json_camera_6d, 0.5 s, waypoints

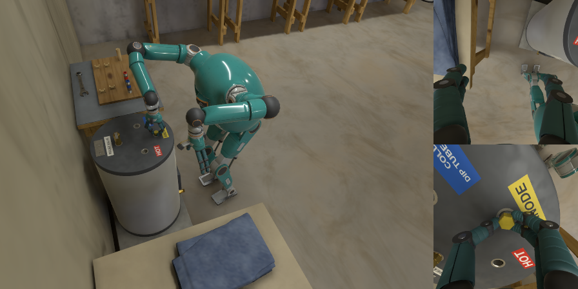R -342 -69 1679, -4 69 72, 99 11 -5, 16, tips 0 -17 145, 12 17 146, -12 14 145. L -87 60 1276, -3 69 73, -52 -63 57, 126, tips 0 75 145, 12 -74 147, -12 -74 147. Base. Camera 2001, 3 -69 -73
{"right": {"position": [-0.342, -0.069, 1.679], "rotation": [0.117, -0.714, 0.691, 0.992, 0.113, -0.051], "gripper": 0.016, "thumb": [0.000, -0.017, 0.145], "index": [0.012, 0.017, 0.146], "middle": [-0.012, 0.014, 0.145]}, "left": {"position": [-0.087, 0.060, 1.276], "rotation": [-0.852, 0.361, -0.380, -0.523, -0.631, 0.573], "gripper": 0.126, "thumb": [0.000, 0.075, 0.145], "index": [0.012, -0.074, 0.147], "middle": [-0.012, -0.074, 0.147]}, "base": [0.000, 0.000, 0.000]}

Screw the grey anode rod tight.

{"right": {"position": [-0.340, -0.069, 1.682], "rotation": [0.957, -0.185, 0.224, 0.288, 0.700, -0.653], "gripper": 0.001, "thumb": [0.000, 0.000, 0.137], "index": [0.012, 0.004, 0.142], "middle": [-0.012, 0.004, 0.141]}, "left": {"position": [-0.086, 0.060, 1.276], "rotation": [-0.852, 0.361, -0.380, -0.523, -0.629, 0.575], "gripper": 0.126, "thumb": [0.000, 0.075, 0.145], "index": [0.012, -0.074, 0.147], "middle": [-0.012, -0.074, 0.147]}, "base": [0.000, 0.000, 0.000]}
